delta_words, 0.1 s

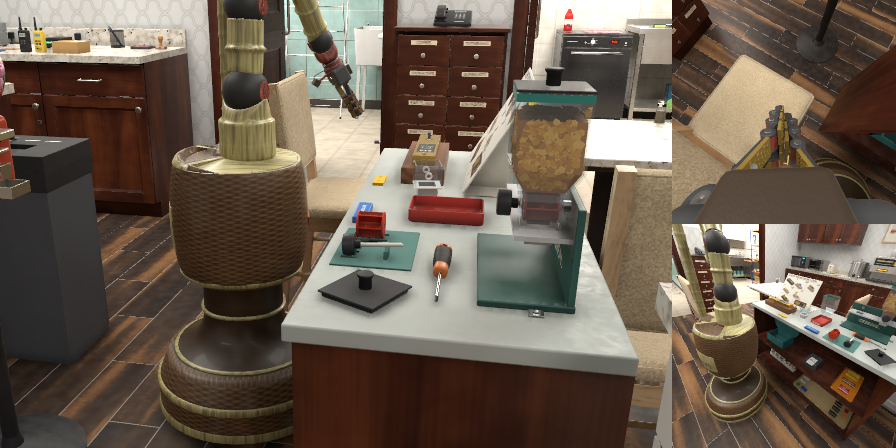R 74 411 2380, 46 87 19, 39 -1 -92, 0. Base. Camera 1241, 0 33 94, 100 0 0

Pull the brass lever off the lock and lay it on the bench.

R down 18 near 1 tipaway 0 B500500500
